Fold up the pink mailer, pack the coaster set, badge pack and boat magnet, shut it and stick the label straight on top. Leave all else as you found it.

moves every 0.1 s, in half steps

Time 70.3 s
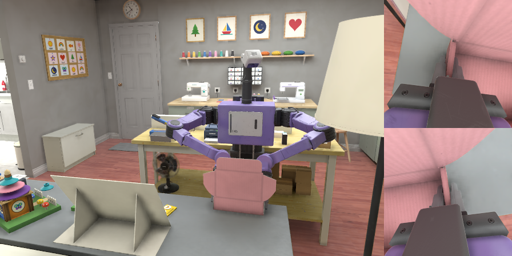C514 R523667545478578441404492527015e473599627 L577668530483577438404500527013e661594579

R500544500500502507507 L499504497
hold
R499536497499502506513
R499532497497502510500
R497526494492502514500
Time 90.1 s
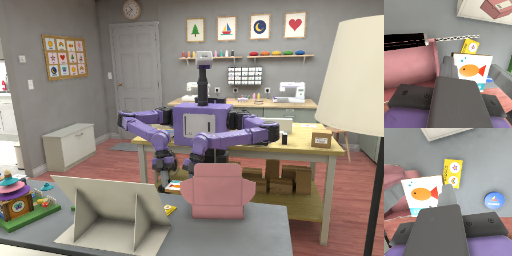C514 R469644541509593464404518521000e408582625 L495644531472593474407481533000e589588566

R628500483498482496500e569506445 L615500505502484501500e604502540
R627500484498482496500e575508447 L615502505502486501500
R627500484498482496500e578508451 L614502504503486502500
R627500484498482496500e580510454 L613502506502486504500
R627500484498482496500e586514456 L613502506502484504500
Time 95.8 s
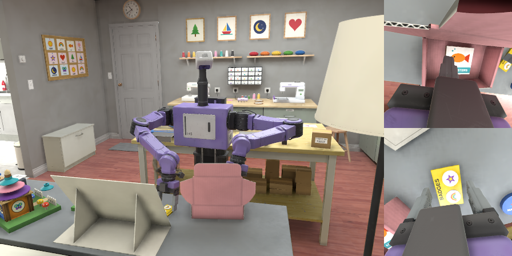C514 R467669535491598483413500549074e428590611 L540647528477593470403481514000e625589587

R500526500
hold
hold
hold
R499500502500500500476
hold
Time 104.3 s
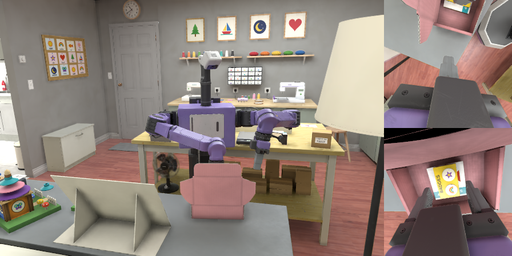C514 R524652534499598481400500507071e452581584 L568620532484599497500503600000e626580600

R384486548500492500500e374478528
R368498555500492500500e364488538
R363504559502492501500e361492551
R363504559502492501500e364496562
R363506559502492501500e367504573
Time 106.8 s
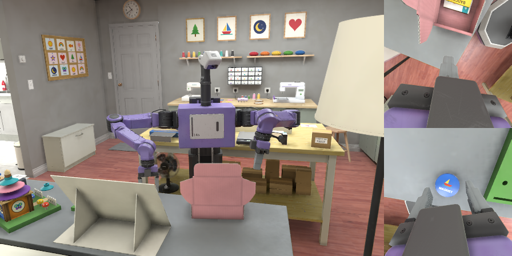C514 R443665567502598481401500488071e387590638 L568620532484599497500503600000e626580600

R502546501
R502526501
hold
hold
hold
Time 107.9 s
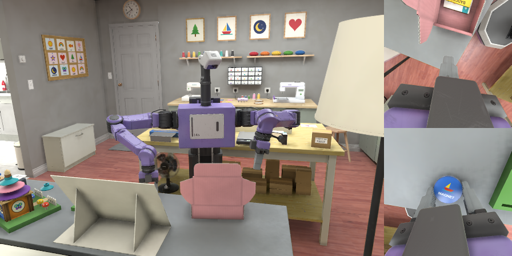C514 R443671568502598481401500488056e388591636 L568620532484599497500503600000e626580600

R500420500
R500422500
hold
R499480502
hold
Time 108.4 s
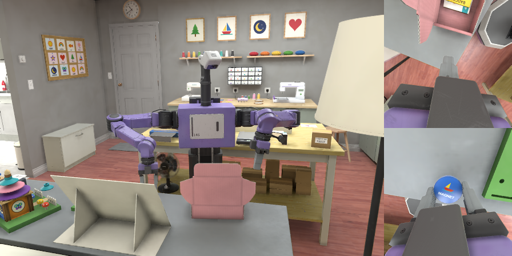C514 R443660568502598481401500488056e387590639 L568620532484599497500503600000e626580600

hold
hold
R521466492
R543436481
R571424470e522472432
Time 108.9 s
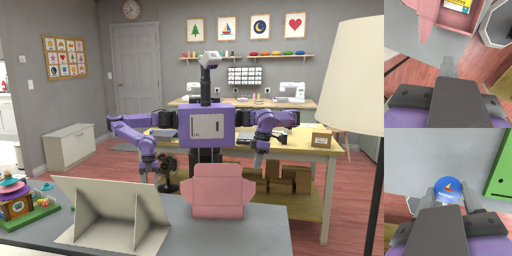C514 R445656567502598481401500488056e388588637 L568620532484599497500503600000e626580600

R592434461
R611458454
R624478447 L500500500
R629490446
R632496445498502499500e589474383
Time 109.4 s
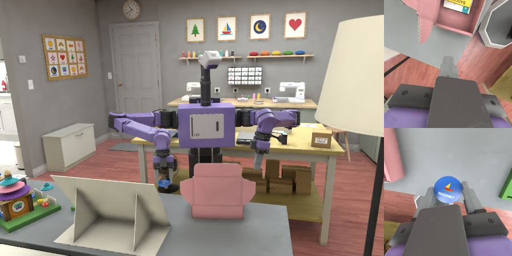C514 R466648558501598482401499488056e398581616 L568620532484599497500503600000e626580600

R634498446
R634500446
R634500446
R632500445e618494418
R633500443e619502428
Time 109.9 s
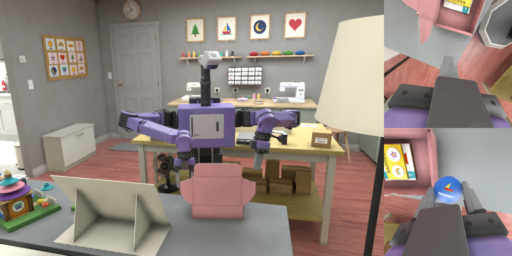C514 R492648547501598481401499489056e419577596 L568620532484599497500503600000e626580600

R633500443499500497500e625508437
R636504443e632512445
R635510444e636518454
R611528454498502499500e614528467
R577552468e585538478
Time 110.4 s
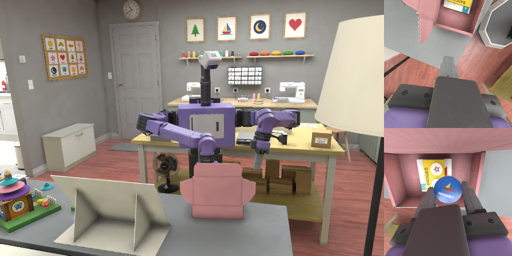C514 R518649536501598482401500490056e444579585 L568620532484599497500503600000e626580600

R541576482e549546487
R517588491e525546494
R503574495e515540495
R499550497
R498524499
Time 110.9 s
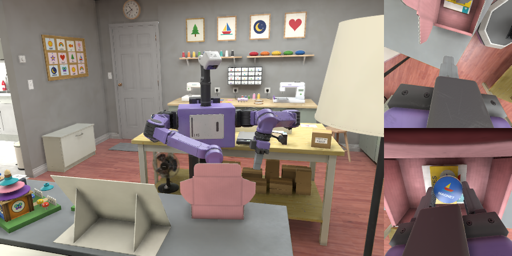C514 R523663534502598481400500490056e451587584 L568620532484599497500503600000e626581600

R498510499500500500514
hold
R498502499
hold
hold
hold
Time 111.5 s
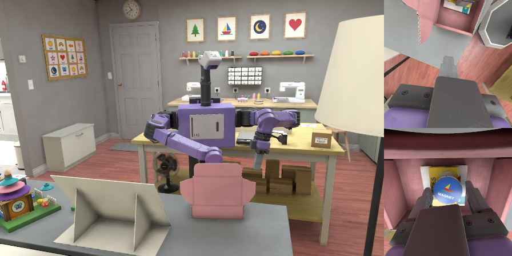C514 R523664534502598481400500490070e451588584 L568620532484599497500503600000e626581600

R499470502 L484500476500500500540
R499442502 L468500451500500500540
R500418500e491458504 L462500422500500500538e424502451
R493412500500496500500e483460506 L465500410e410504447
R467414501497474498500e447470511 L477500429
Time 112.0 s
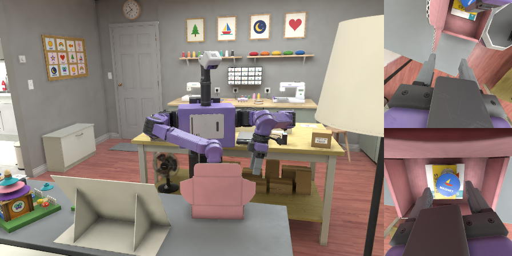C514 R523654534502598481401500490070e450582584 L563620522484599497500503600050e616580594

R433418503495452497480e406478522 L489502456
R406422505493432496500e376488534
R394424507491424495500e368500543
R389426507491420495500
R389428507491418495500
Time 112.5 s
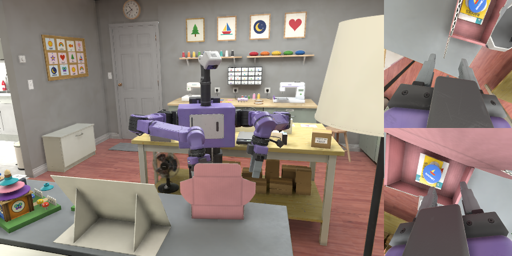C514 R507638535513597479413501451050e429580590 L562620517484599497500503600050e610581591

R388428509491418495500 L500500500
R389430507491418495500e406512561
R400434497491418495500e429520549
R415444478491418495500
R446462443491418495500
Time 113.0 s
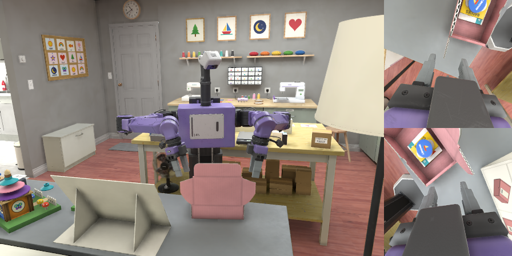C514 R486625535527595485452500412050e411583601 L561620517484599497500503600050e611581591

R474480418491424495500
R494492427493444496500
R501498454
hold
hold
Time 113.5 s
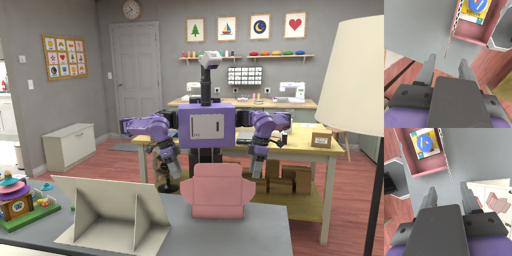C514 R483622523534594492485497401050e417584596 L562621517484599497500503600050e611581591

hold
hold
hold
hold
R510536494504498500500 L493536496503502499500
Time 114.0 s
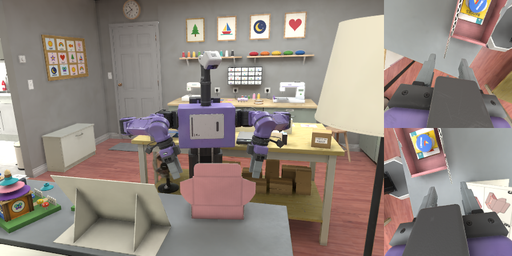C514 R483622523533594492485496401050e417584596 L562621517484599497500503600050e611581591

R522568490507498500500e525532482 L487570495507502500500
R526578487e525540482 L486582492
R522564490e517534487 L491568492
R513536494e510518494 L495540497
R506516501
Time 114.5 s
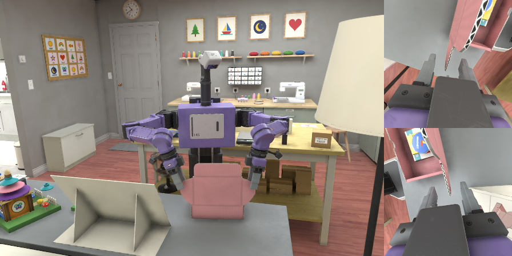C514 R487634521534594495486500401050e421590593 L560633515484599500501500600050e608585589

hold
R502500501500500500460 L499500502500500500460
R500502500500500500460 L498500499500500500460
R500500500500500500460 L500500500500500500460
R500500500500500500483 L500500500500500500479
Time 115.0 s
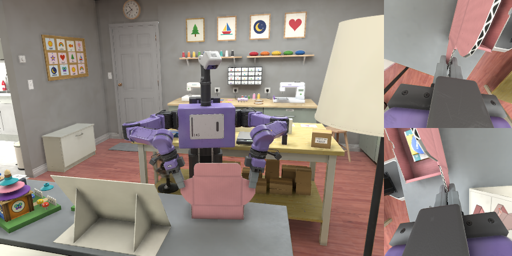C514 R487634521534594495486500401007e421590593 L559633516484599500501500600010e608586589

hold
R500502500
R500502500500502500500 L500502500500498500500
R502502508496514500500 L500502507496484500500
R504502516493530500500 L500502516493470500500
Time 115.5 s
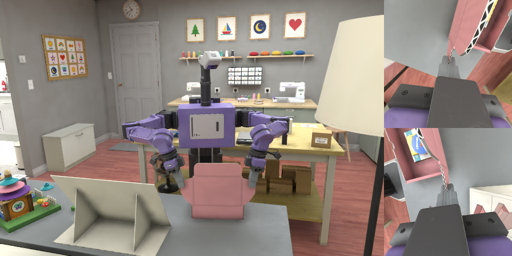C514 R487634522534594493483499401002e421590593 L559633516484599498497501600002e609586590

R505502524491542499500 L499502522490458501500e550498525
R506504525489546498500 L498504527489454503500e552500526
R508504526489548498500 L496504526491452504500
R509504524490550497500 L495504525491450504500
R511504525490550497500e473494522 L493504524490450506500
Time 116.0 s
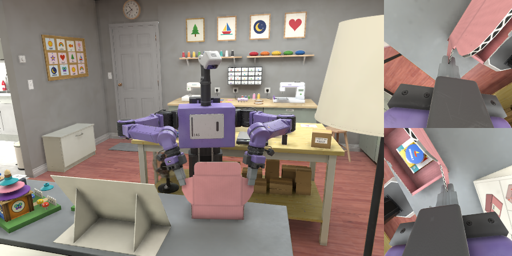C514 R489635527530592475453492412002e413588599 L559633521485598486466508594002e618585595

R512506523489550496500 L492506525490450506500
R512506523489548496500 L492506525491452507500
R513506521490548494500 L490506524490452508500
R515506522490548494500 L490506524490452508500e520498514
R516506521490548494500 L490508522490452508500
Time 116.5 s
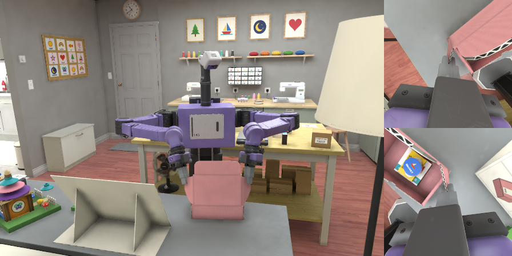C514 R491636531522588459426488434002e410586602 L557635526487595473437512576002e625583599

R516508521491548492500e505496496 L488508521491452511500
R517508519489548491500 L488508521491452511500
R518508517489548491500 L486508520491452511500
R519508516489548491500 L486508520490452513500
R520508514490548489500 L485508517490452513500
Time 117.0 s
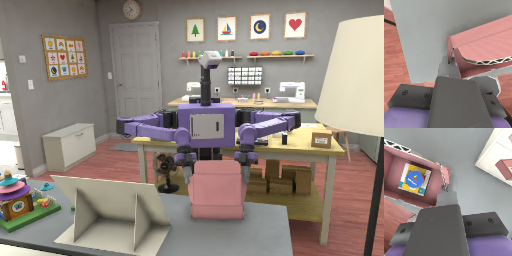C514 R494637535512583446408489463002e411585600 L555636530490592463414511550002e627582601

R519508511488548488500 L485508517492454514500
R519508511488548488500e533498475 L484508516491454516500e498498499
R520508509489548487500e537502473 L485508514491454516500e497498498
R518508508489546487500 L483510513490454517500e493498496
R519508507488546486500 L482508510490454517500e492500493
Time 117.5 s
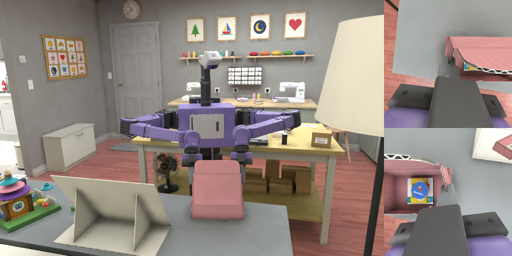C514 R498639537500578437400496495002e418585596 L552637533495589454402504520002e627581601

R519508507489546484500 L482508510490454517500
R518508506486544485500 L483510509489456519500
R513514510478530490500 L490516513480470514500
R507522516470514496500 L496522519471486511500
R502528520462502501500 L501528522462498506500
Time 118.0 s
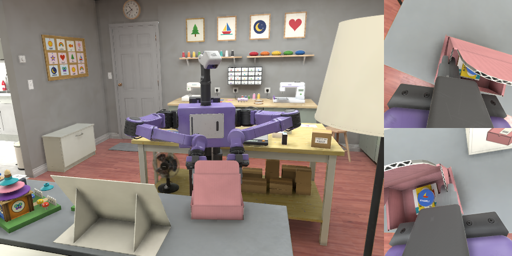C514 R501642539491568427401505516002e425585591 L550640535498581441400496498002e626581600

R500530521459498506500e511534493 L505532524460504502500
R498532520458494508500 L506534522459508499500
R497532517461490512500 L507534520458510496500
R495528513467488513500 L507530516465512493500
R494522510474488513500 L506524513473512491500
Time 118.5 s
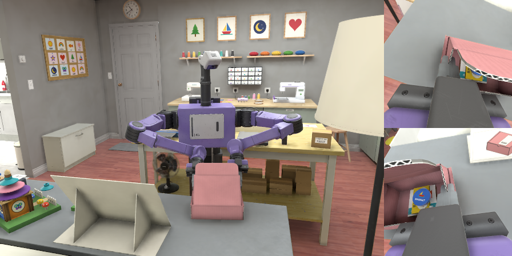C514 R500648542493545411400502509002e426591590 L550646539495561421400498505002e631588604

R496512507485492510500 L505516507483510493500
R498506503
hold
hold
hold
hold
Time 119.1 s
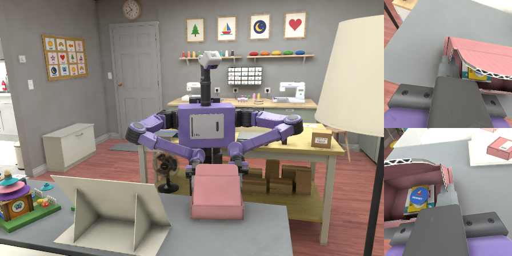C514 R500649543494540409400499506002e427592590 L551647539494557418400501509002e632590605

L501502503502500501518
L501496510
L503478534
L513458554501504498534
L544462551507516488500e558480567
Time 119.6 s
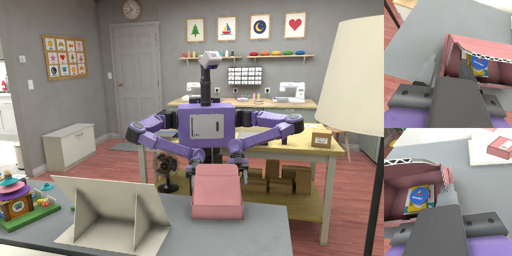C514 R500649543494541409400499506002e427592590 L552644545493558419400501510054e634589606

L577472531514532476500e579480602
L585470513520546470500e575476613
L572452503522552467500e560472603
L540422503522554467500e536462572
L512400503523556465500e510454534
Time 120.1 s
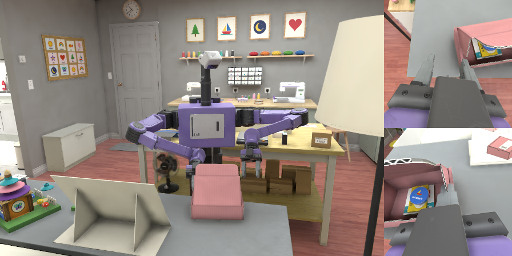C514 R500649543493541409400499507002e427592590 L565635547483570431410518540054e646584625

L482394492523556465500e485446489
L459402478523556465500
L435420464525556466500
L417436456525556466500
L399460466525556466500
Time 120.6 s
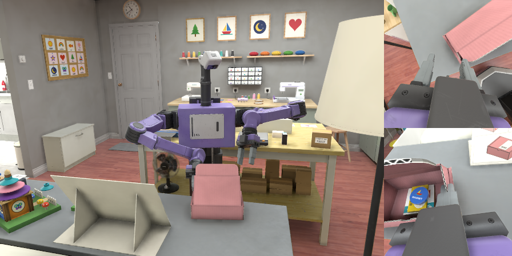C514 R500649543493541409400499507002e427592590 L556618542480585451437527573054e639572617

L386478482523556465500e388448402
L378494498523556465500e378460408
L373504507523556465500e369470414
L371508510523554465500e360478423
L372510513523554465500e350486431
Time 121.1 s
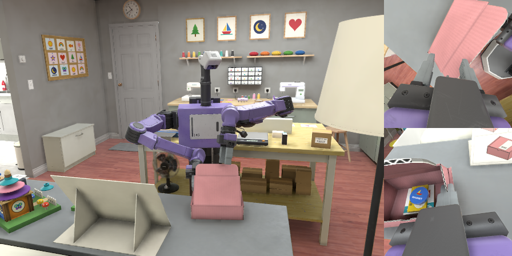C514 R500649543493541409400499507002e427592590 L532617541487595473476524594054e615563598

L373508511523554465500e343492443
L379512513521552468500e345502456
L412534508511538477500e388514469
L449558507500522488500e444524481
L482570503489510496500e490524489
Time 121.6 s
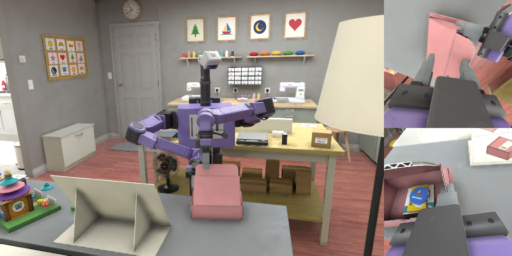C514 R500649543493541409400499507002e427592590 L513623543499599484506516598054e589564590

L496570502481504501500e511524493
L501566498480500502500
L501560494482500503500
L502542489
hold
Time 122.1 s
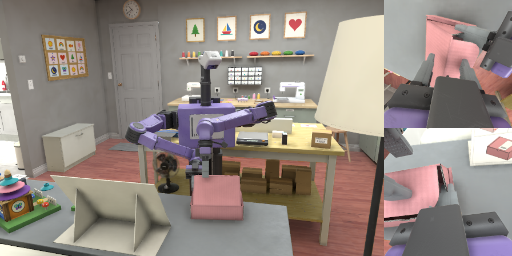C514 R500649543493541409400499507002e427592590 L513633543498597474508526596054e591568589

L502500497498498499500
R502498501500498500500 L503482499503498499500
L503480499
hold
hold
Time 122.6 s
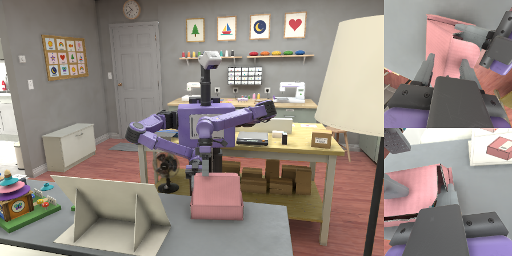C514 R500649543493541409400499507002e427592590 L513631543498597476507524597054e590567589

hold
hold
hold
hold
R502500504498500499518 L501500498500500500500
R501496510
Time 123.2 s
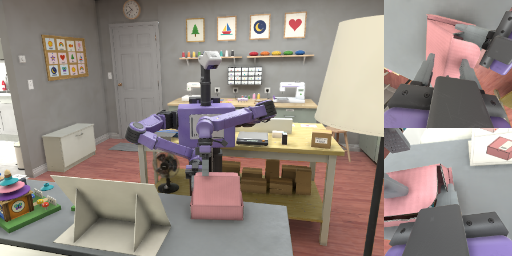C514 R500649543493541409400499507003e427592590 L513631543498597476507524597054e590567589

R503484539
R499472562503498499500
R469476556520494493500
R437488533540488487480
R422500494555482481500
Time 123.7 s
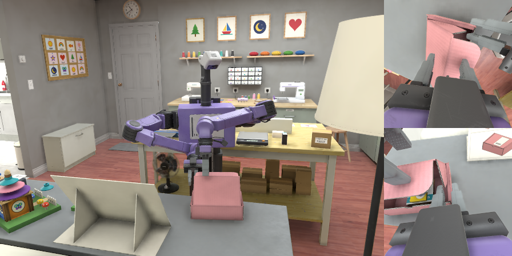C514 R496645551497548413400501504003e420589594 L513630543498597476507524597054e590567589

R428504465563478476500
R446506438564476475500e412466587
R461504417565476473500e453480553
R470504406566476471500
R475500397560476468500
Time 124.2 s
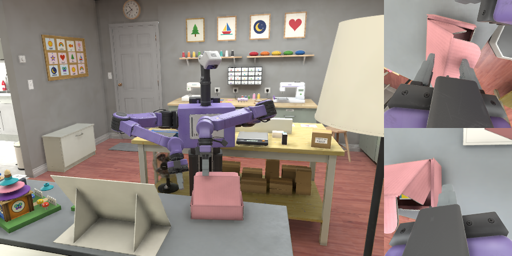C514 R484648540517580443402516494000e403581609 L513630543498597476507524597054e590566589

R491504388543476463500
R510508381524476456500e527540465
R522516379509478449500
R534522383503480448500
R555530410501480447500
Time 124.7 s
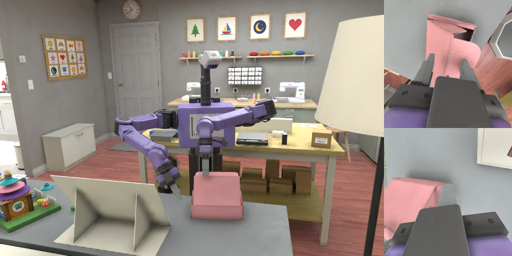C514 R485650517548580464412545484000e409588602 L513630543498597476507524597054e590566589

R582534439499480446500
R609536471499480446500e559600467
R620536494500482449500e558598476 L501506498
R597528517501486463500e535574492 L500524500500500500500
R560518535 L501544498
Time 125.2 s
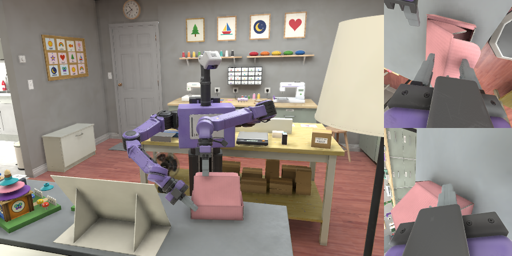C514 R504656510576559473435572475000e420605596 L513631543498597476507524597054e590567589

R527508532 L501562494493498500500e503530490
R510502522 L500570484483498502500e503532490
L499572481474500501500e507528492
L500570484471500502500e506526494
L501570498486500501500
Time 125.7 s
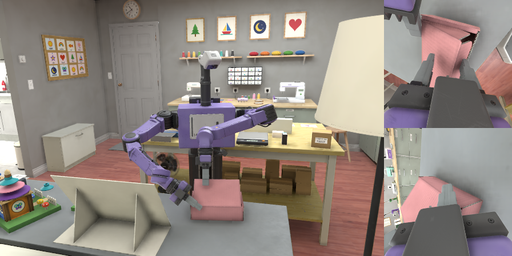C514 R507656513578556473438574474000e419607597 L513643541498595467507533594055e591572587

L501568510504500500500
L503554523524500498500
L502536532536500498525
L502524532537500496500
L503526527533500499500
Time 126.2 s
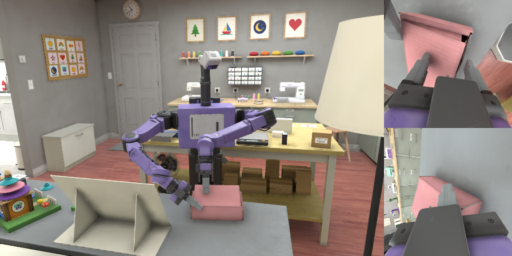C514 R507656514578556473438574474000e419607597 L513653545499598480507520598080e590577586

L503530515522500499500e490526494
L501538510514500499500e494530494
L501530505
hold
L500510504
